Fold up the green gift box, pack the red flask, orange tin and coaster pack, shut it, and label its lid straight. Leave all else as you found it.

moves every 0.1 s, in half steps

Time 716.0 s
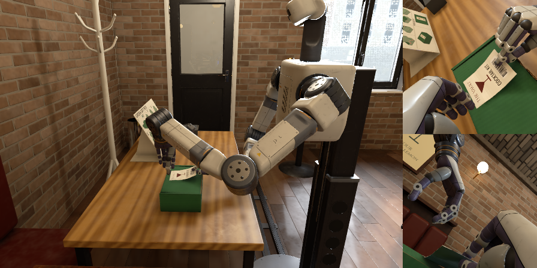C519 R491627500406534502466406501000t515540624i517551625m506545563r490543556l478542551e566617578 L469615479500599486498486401050t515486624i521421625m504421625r488420622l473418609e526587414

L509556582
L510560567
L508562546
L504548525
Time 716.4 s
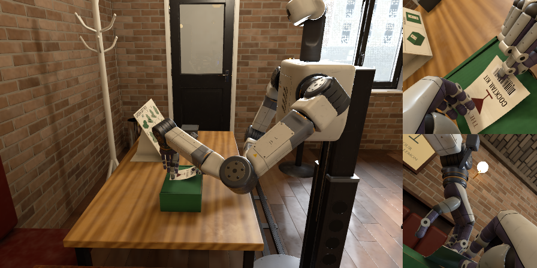C519 R491627500406534502466406501000t515540624i517551625m506545563r490543556l478542551e566617578 L470628492500599485498485401050t515486624i521421625m504421625r488420622l473418609e526592423

L501528508
L500518500
L501520498
hold
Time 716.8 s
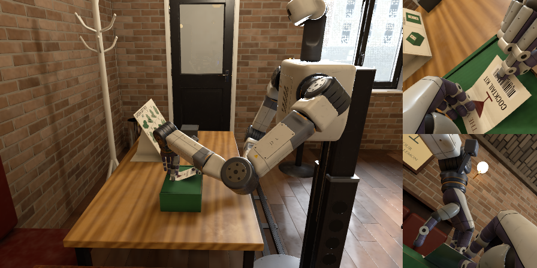C519 R491627500406534502466406501000t516540624i517551625m506545563r490543556l478542551e566617578 L470630493499599487498487401047t515486624i521423625m504423625r488420622l473418609e527594424

Li500497501m500497501
L499518494m500496501
Li500496501m500495501
Rt501507498i502492497 Li500495501
